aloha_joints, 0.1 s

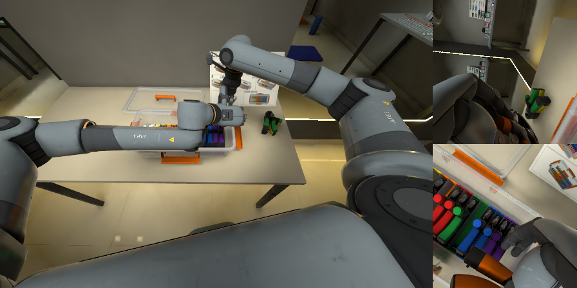R joints 64 54 -57 94 92 -91 66, 556 -131 233, -66 27 -70, 70 -11 -70, 79, tips 16 -2 123, 28 94 124, 6 94 125, -13 41 62. L joints 73 42 -87 118 24 -29 7, 492 -158 241, 63 -27 -73, 27 96 -11, 15, tips 17 -30 123, 25 -63 124, 6 -60 124, -13 -42 57. Torso joints 678. Base. Camera 120 -15 661, 55 -11 -83, -20 -98 0
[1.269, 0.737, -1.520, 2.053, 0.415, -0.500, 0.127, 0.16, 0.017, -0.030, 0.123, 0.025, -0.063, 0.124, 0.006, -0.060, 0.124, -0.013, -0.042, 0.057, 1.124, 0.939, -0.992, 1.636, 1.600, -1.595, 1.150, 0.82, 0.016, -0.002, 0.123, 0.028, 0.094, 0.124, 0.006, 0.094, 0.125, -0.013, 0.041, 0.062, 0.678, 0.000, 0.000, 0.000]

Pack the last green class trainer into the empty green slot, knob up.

[1.214, 0.771, -1.456, 2.060, 0.431, -0.600, 0.241, 0.00, 0.019, -0.052, 0.115, 0.024, -0.052, 0.120, 0.006, -0.049, 0.119, -0.013, -0.042, 0.056, 1.137, 0.949, -0.975, 1.585, 1.598, -1.599, 1.038, 1.00, 0.017, -0.010, 0.123, 0.029, 0.102, 0.125, 0.006, 0.105, 0.125, -0.013, 0.040, 0.066, 0.678, 0.000, 0.000, 0.000]
